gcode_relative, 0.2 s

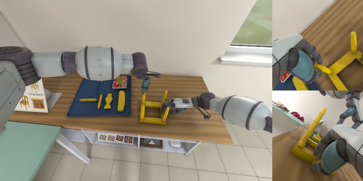R 632 -152 36, 0 57 -82, -2 82 57, 18, tips 21 38 153, 30 77 154, 6 77 154. L 700 12 155, -18 4 -98, -97 19 18, 8, tips 21 -44 153, 34 -76 155, 9 -69 154. Base. Head 6 46. Camera 184 10 685, 69 7 -72, 10 -99 0

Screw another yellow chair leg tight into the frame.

T1 G91 G1 X0.0 Y0.0 Z0.0 A0.0 B0.0 C0.0 S3.3
T2 G91 G1 X0.8 Y-0.1 Z0.7 A-0.4 B-0.1 C22.6 S4.5
T2 M100 (thumb) -1.0 -1.0 0.7
T2 M100 (middle) -0.7 1.8 0.5
